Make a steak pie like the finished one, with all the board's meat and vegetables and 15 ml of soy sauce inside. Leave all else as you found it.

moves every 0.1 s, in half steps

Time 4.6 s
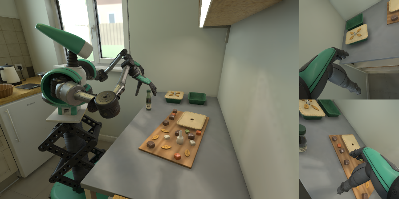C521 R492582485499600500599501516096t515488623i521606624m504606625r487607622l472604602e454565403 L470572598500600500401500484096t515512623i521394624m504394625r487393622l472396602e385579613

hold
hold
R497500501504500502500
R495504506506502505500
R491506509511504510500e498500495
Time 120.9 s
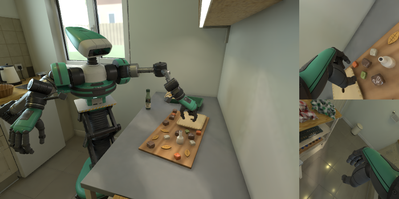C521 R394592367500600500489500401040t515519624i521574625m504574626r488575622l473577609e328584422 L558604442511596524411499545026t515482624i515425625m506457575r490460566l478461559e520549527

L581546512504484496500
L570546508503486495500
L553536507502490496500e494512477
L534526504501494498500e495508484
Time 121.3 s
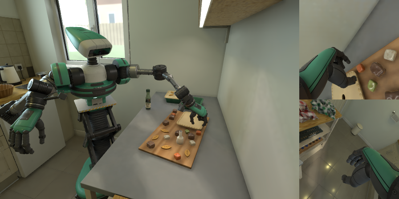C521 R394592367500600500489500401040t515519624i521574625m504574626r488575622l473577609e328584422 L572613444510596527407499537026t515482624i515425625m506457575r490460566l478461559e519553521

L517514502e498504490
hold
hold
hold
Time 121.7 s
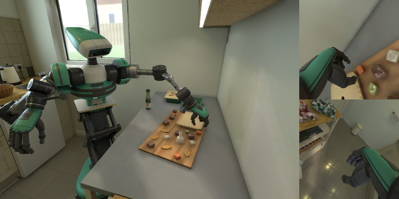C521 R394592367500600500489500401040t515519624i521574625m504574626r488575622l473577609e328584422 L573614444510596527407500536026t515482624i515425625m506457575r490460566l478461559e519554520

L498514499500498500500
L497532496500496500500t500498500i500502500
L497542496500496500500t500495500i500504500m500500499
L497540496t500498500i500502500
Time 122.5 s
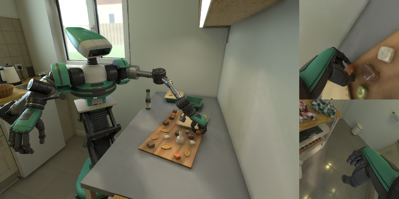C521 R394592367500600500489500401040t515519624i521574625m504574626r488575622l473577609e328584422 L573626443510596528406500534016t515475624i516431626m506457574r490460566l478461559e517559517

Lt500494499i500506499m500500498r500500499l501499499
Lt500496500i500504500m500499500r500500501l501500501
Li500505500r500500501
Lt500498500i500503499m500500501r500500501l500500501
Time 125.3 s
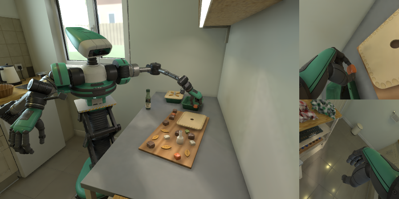C521 R394592367500600500489500401040t515519624i521574625m504574626r488575622l473577609e328584422 L588614517512595527408500539013t515473624i516434625m506456565r490459558l478459552e512557581

L521498600
L523500601500502500500
L523500601e463512546
L521498600500502500500e466514541
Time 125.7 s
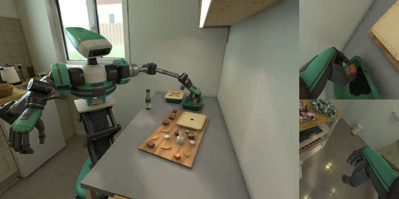C521 R394592367500600500489500401040t515519624i521574625m504574626r488575622l473577609e328584422 L593614539512596527408500540013t515473624i516434625m506456565r490459558l478459552e504559592

L521498600500504500500e466512536
L521498600e469508529
L521500600e472508524
L519500595500502500500
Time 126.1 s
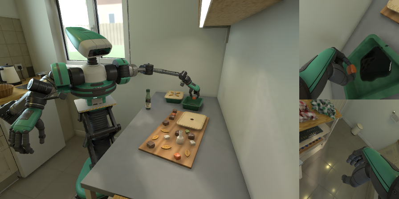C521 R394592367500600500489500401040t515519624i521574625m504574626r488575622l473577609e328584422 L597614561512596526409500542013t515473624i516434625m506456565r490459558l478459552e497561599

L519498586
L515498568
L510500547
L503500524
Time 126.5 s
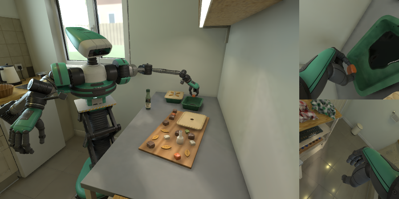C521 R394592367500600500489500401040t515519624i521574625m504574626r488575622l473577609e328584422 L600614574512596526409500543013t515473624i516434625m506456565r490459558l478459552e494562601

hold
hold
L501498498
L501502498
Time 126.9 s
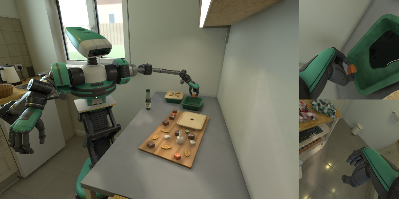C521 R394592367500600500489500401040t515519624i521574625m504574626r488575622l473577609e328584422 L600614574513596526409500543013t515473624i516434625m506456565r490459558l478459552e494562601

L504520493500502500500
L506540488
L505552491
L502554496e507508495
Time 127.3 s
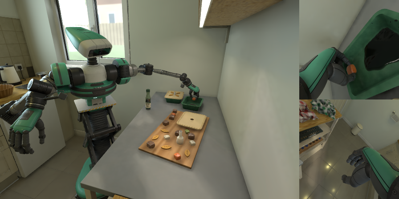C521 R394592367500600500489500401040t515519624i521574625m504574626r488575622l473577609e328584422 L601623572513596527410500543013t515473624i516434625m506456565r490459558l478459552e496562600

L500544500
L499530502t500494499i500505499r500499499
L500514500t500498500i500502500r500499500
Lt500501500i500499500r500501500
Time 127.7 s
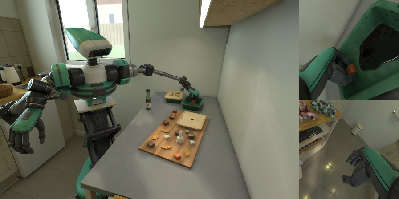C521 R394592367500600500489500401040t515519624i521574625m504574626r488575622l473577609e328585422 L601628572513596526410500543014t515474624i515434626m506456565r490458558l478459552e497563599

Lt500501500r500501500
Lt500502500i500498500
Lt500503500i500498500
Li500498500
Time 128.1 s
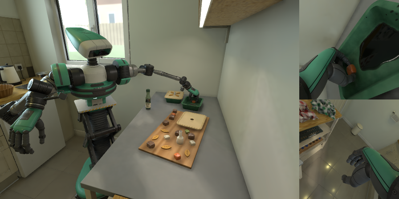C521 R394592367500600500489500401040t515519624i521574625m504574626r488575622l473577609e328585422 L601629572513596526410500543017t515476624i515431625m506456565r490459558l478459552e497563599

Li500498500m500500502r500500502l500501502
Lm500501506r500502503l500501504
Li500499500m500500506r500501506l500501503
Lm500500506
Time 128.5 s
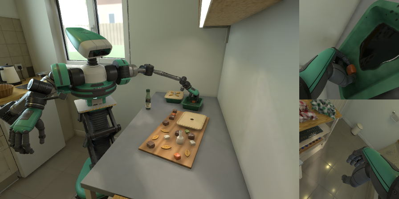C521 R394592367500600500489500401040t515519624i521574625m504574626r488575622l473577609e328585422 L601629572513596526410500543019t515477624i515430625m506457570r490461562l478460555e497563599

Lm500500504l500500502
Lm500500502r500500502
Lm500500502r500500502
Ll500500502
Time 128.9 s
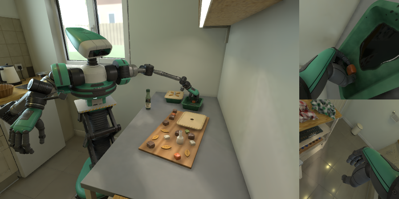C521 R394592367500600500489500401040t515519624i521574625m504574626r488575622l473577609e328585422 L601629572513596526410500543019t515477624i515429625m506457573r490460565l478460557e497563599

L500494500
L500474500
L498452499r500500501l501500501
L496436498
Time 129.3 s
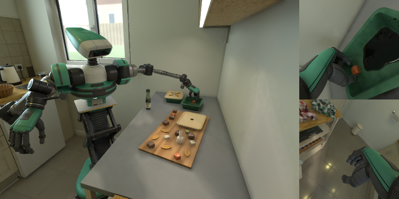C521 R394592367500600500489500401040t515519624i521574625m504574626r488575622l473577609e328585422 L601621572513596526410500543019t515477624i515429625m506457574r490460566l478460559e496562599

L496432491t500503500i500497500
L487454455499498502500t500508500i500492500l500501501e503500499
L477482421496494503500t500508500i500492500e510502494
L473496403495492502500
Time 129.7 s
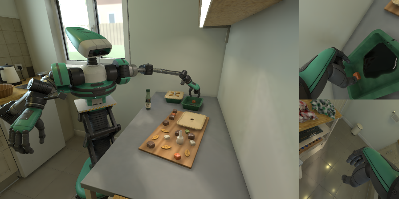C521 R394592367500600500489500401040t515519624i521574625m504574626r488575622l473577609e328584422 L598613560511596525409500541030t515484624i515422626m506457574r490460566l478461560e496562599

L470500400494492504500
L468502399494492504500
L469500397494492504500
L469500397494492504500
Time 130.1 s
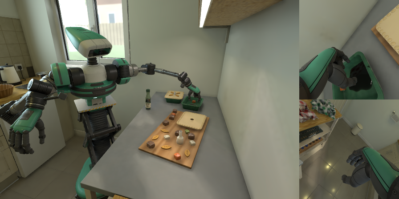C521 R394592367500600500489500401040t515519624i521574625m504574626r488575622l473577609e328584422 L591613538508597521406500535032t515485624i515421625m506457574r490460566l478461560e501560595

L469498397495492502500
L468500399495492502500
L468500399492492503500
L470500400492492503500
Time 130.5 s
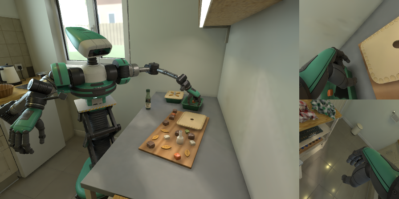C521 R394592367500600500489500401040t515519624i521574625m504574626r488575622l473577609e328584422 L584613515505598517404500529032t515485624i515421625m506457574r490460566l478461560e509558586

L470498400495492502500
L468500399495492502500
L468500399493492501500
L470498400493492501500
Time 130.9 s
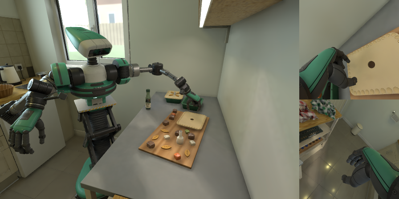C521 R394592367500600500489500401040t515519624i521574625m504574626r488575622l473577609e328584422 L577613493504599512403501523032t515485624i515421625m506457574r490460566l478461560e516556573

L470498400495492502500e527484424
L468500399494492504500e523482420
L470498400493492501500
L467500401493494501500
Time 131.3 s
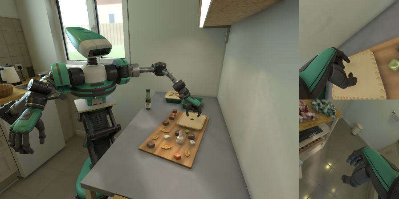C521 R394592367500600500489500401040t515519624i521574625m504574626r488575622l473577609e328584422 L571613470502600508401500517032t515485624i515421625m506457574r490460566l478461560e521553555

L468498399493494501500
L468500399495492502500
L469500401495492502500
L470498404493492501500e489496411
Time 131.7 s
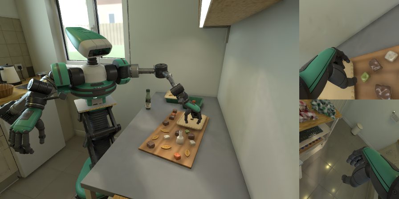C521 R394592367500600500489500401040t515519624i521574625m504574626r488575622l473577609e328584422 L564613448500600503401499511032t515485624i515421625m506457574r490460566l478461560e522553535

L473500412494492499500e484498416
L479498431494494499500e485502432
L485500454e488500458
L494498477e493498478
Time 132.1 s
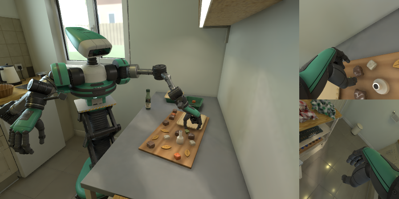C521 R394592367500600500489500401040t515519624i521574625m504574626r488575622l473577609e328584422 L560613434500600500400500508032t515485624i515421625m506457574r490460566l478461560e519553521

hold
hold
hold
L500514500
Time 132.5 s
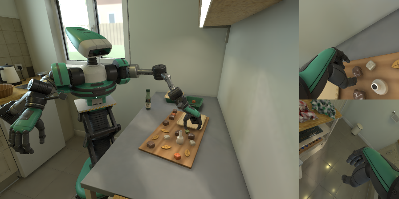C521 R394592367500600500489500401040t515519624i521574625m504574626r488575622l473577609e328584422 L560614434500600500400500508032t515485624i515421625m506457574r490460566l478461560e518553520

L501532503t500499500
L501542503t500494500i500505500m500500499r500499499l501500499
L501540503t500497500i500502500m499500500l501500500
L500534500t500495500i500505500
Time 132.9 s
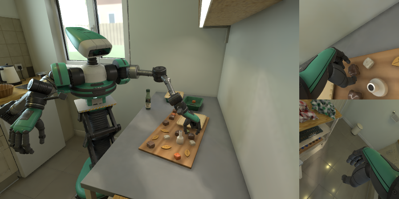C521 R394592367500600500489500401040t515519624i521574625m504574626r488575622l473577609e328584422 L560622435500600500400500508027t515482624i515424626m506457574r490460566l479461559e518556519

L500528500t500496500i500505500m500500501
L500516500i500505499m501500500l500500499
L499506502t500499500i500502500r500500501l499500500
Lt500498500i500502500l500499500
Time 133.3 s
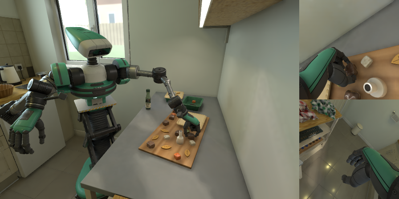C521 R394592367500600500489500401040t515519624i521574625m504574626r488575622l473577609e328584422 L560626435500600500400500508021t515479624i515428625m507457574r490460566l478461559e518558519

Lt500494499i500506499m500500498r500500498l500500499
L500498500t500493499i500508499m500500497r500500497l501500497
Lt501493499m500500497l501500497
Lm500500497r500500497
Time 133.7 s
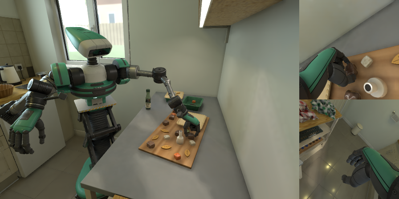C521 R394592367500600500489500401040t515519624i521574625m504574626r488575622l473577609e328584422 L560626435500600500400500508019t515477624i515430625m507457571r490460563l479461557e518558519

Lt501492499i501507499m500500497r500500497l501500498
Lm500500497l500500498
Lt500492499m500500497r500500497l500500498
L500494500
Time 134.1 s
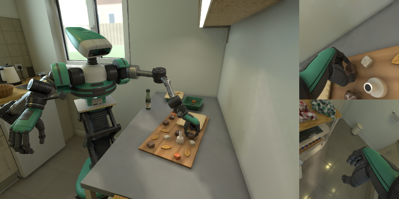C521 R394592367500600500489500401040t515519624i521574625m504574626r488575622l473577609e328584422 L560625435500600500400500508018t515476625i515430625m507457567r490460560l479460554e518558519

L500474500i501508498m500500497r500499498l500499498
L501454507
L506444528500502500500
L514448552500506500500i501507499m500499499r500499499l500499499e516470562
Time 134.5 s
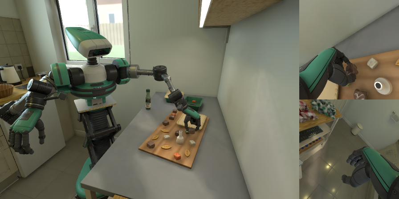C521 R394592367500600500489500401040t515519624i521574625m504574626r488575622l473577609e328584422 L561616438500600500400500509018t515477625i515431625m507457565r490459559l479460553e519555523

L521468578500508500500
L524488595499510502500
L526498603501510503500
L528498604500510500500
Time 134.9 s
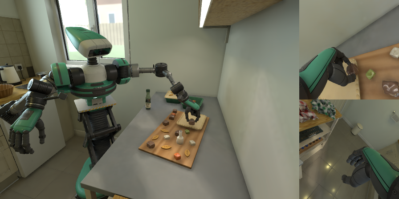C521 R394592367500600500489500401040t515519624i521574625m504574626r488575622l473577609e328584422 L566613459500600500401500516018t515476625i515430625m507456564r490458558l478459552e522553543

L526498603500510500500
L526498603500510500500
L526500603502508501500
L526500603502508501500
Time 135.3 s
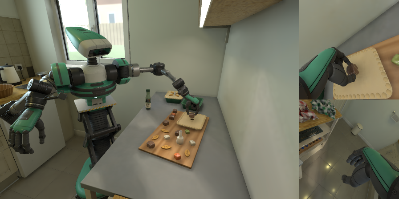C521 R394592367500600500489500401040t515519624i521574625m504574626r488575622l473577609e328584422 L572613482500600500403500523018t515476625i515430625m507456564r490458558l478459552e519555565

L526500603500510500500
L526498603500510500500
L526498603499510502500
L527498601499510502500
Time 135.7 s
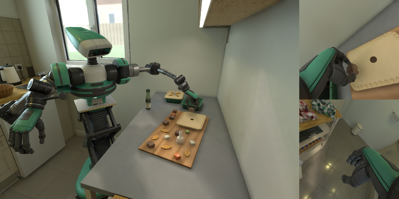C521 R394592367500600500489500401040t515519624i521574625m504574626r488575622l473577609e328584422 L578613504500600500405500531018t515476625i515430625m507456564r490458558l478459552e511557583

Re500500500 L529500602500510500500e457518559
L528500604500510500500
L526500603500510500500
L526498603501508498500
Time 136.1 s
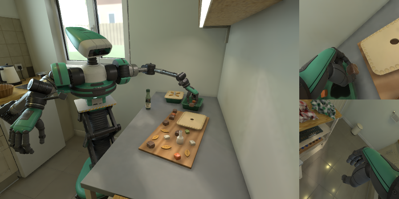C521 R394592367500600500489500401040t515519624i521574625m504574626r488575622l473577609e328584422 L584613527500600500407500538018t515476625i515430625m507456564r490458558l478459552e501560595

L524498598501508498500
L524498590500508500500
L520500571502508501500
L514498547e491510509
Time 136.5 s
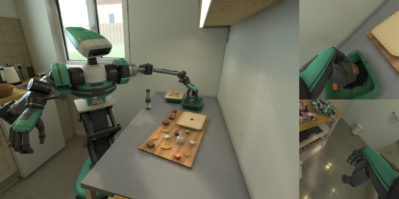C521 R394592367500600500489500401040t515519624i521574625m504574626r488575622l473577609e328584422 L588613545500600500410500543018t515476625i515430625m507456564r490458558l478459552e496561600

L506498523500502500500
hold
L499500502
hold
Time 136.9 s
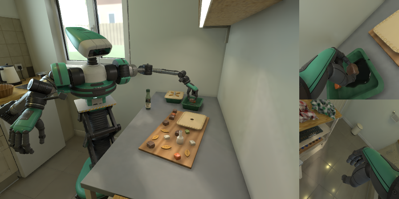C521 R394592367500600500489500401040t515519624i521574625m504574626r488575622l473577609e328584422 L589613546500600500410500543018t515476625i515430625m507456564r490458558l478459552e495562600

L500504500
L500520500
L499540502
L499550502
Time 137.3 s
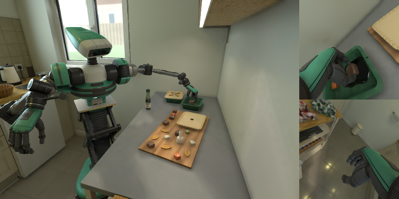C521 R394592367500600500489500401040t515519624i521574625m504574626r488575622l473577609e328584422 L589619547500600500410500543018t515476625i515430626m507456564r490458558l478459552e495562600

L500552500
L500542500
L498528499t500494499i500506499
L498512499t500498500i500502500
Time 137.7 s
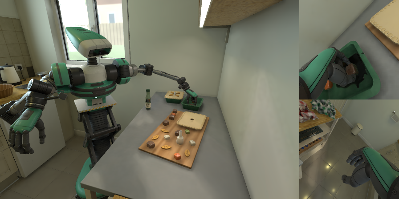C521 R394592367500600500489500401040t515519624i521574625m504574626r488575622l473577609e328584422 L589627546500600500410500543018t515477625i515431625m507456564r490458558l478459552e496562599

Lt500501500i500499500
Li501499500
Lt500502500i500498500
Lt500503500i500498500
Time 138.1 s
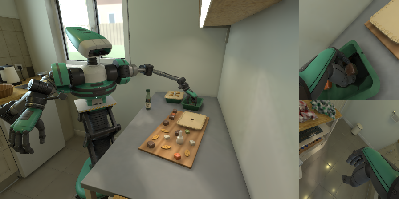C521 R394592367500600500489500401040t515519624i521574625m504574626r488575622l473577609e328584422 L589627547500600500410500543022t514478625i515428626m507456564r490458558l478459552e496562599

Lt500505500i500496500m500500502r500500501l500501501
Lt501503500i500497500m500501505r500501504l500501504
Lm500501507
Lm499500506r500500504
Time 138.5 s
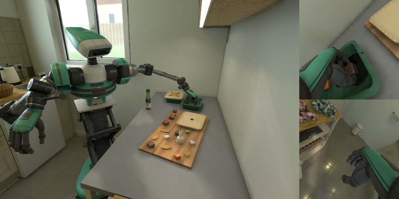C521 R394592367500600500489500401040t515519624i521574625m504574626r488575622l473577609e328584422 L589627547500600500410500543026t515482625i515425626m507457570r490459561l478460556e496562599

Lm499500505r499499503l500500502
Lr500500502
Lm500500502r500500502l500500502
hold
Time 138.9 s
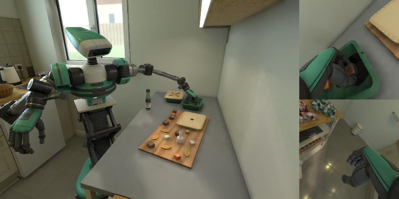C521 R394592367500600500489500401040t515519624i521574625m504574626r488575622l473577609e328584422 L589627547500600500410500543026t515482625i515425626m506457574r490459564l478460558e496562599

Lr500500502
L500496500r500501501
L500476500r500501501l501501501
L500454500
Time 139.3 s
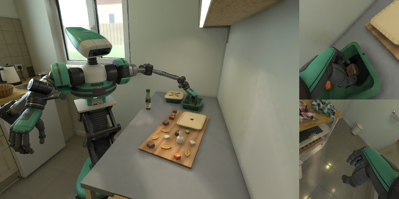C521 R394592367500600500489500401040t515519624i521574625m504574626r488575622l473577609e328584422 L589624547500600500410500543026t515482625i515425626m506457574r490460566l478460559e496562600

L497440496500502500500e493504505
L492438489500506500500t500502500i500498500e494506504
L476458463500516500500
L459484439500528500500
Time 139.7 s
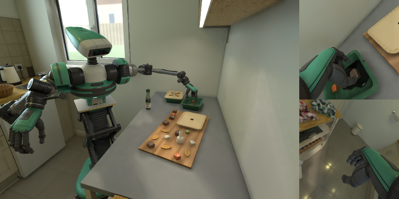C521 R394592367500600500489500401040t515519624i521574625m504574626r488575622l473577609e328584422 L585613541500600500414500551029t515483625i515423626m506456574r490460566l479461559e495562601

L448498426500534500500
L448500422500536500500
L446500421499536502500e512502490
L445500423499536502500e513504488
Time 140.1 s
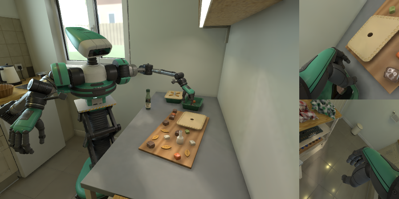C521 R394592367500600500489500401040t515519624i521574625m504574626r488575622l473577609e328584422 L574614524500600500431500572029t515484625i515423626m506456574r490460566l479461559e496562600

L448498422500536500500e516500486
L448498422500536500500e521496481
L447500424499536502500e525494477
L447500424499536502500e526494475
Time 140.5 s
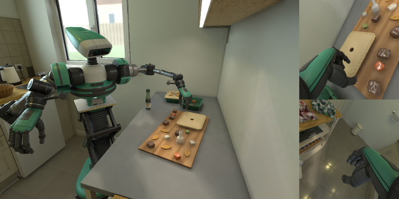C521 R394592367500600500489500401040t515519624i521574625m504574626r488575622l473577609e328584422 L562613507500600500453500588029t515484625i515423626m506456574r490460566l479461559e500561596

L448500422499536502500e529494470
L446500421499536502500
L448498422498536499500
L447500424500536500500
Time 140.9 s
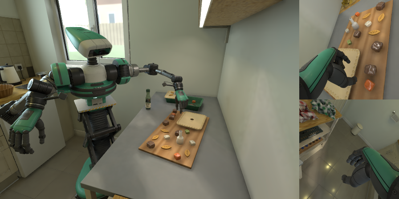C521 R394592367500600500489500401040t515519624i521574625m504574626r488575622l473577609e328584422 L550613490500600500479500598029t515484625i515423626m506456574r490460566l479461559e507559588

L447500424499536502500
L447500424499536502500
L447500424498536499500
L448500422498536499500
